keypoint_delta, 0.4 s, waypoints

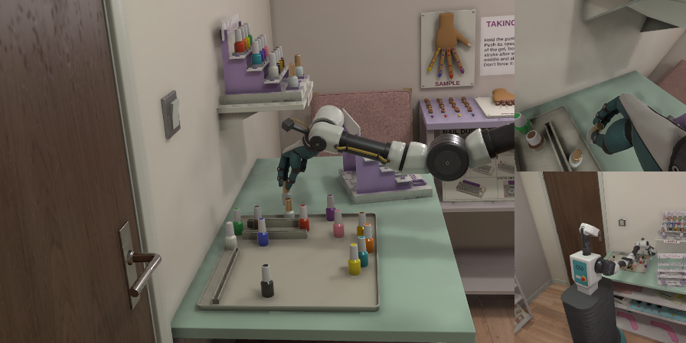R 30 592 1677, -32 94 -13, -39 -1 92, 11, tips 15 34 124, 23 59 125, 6 60 125, -10 43 56, -22 42 51. Base. Camera 691, -3 31 95, 100 8 0

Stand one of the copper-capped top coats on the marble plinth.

R646416457455489563475483545t500511496i499495499m500494498r500500500l500500500
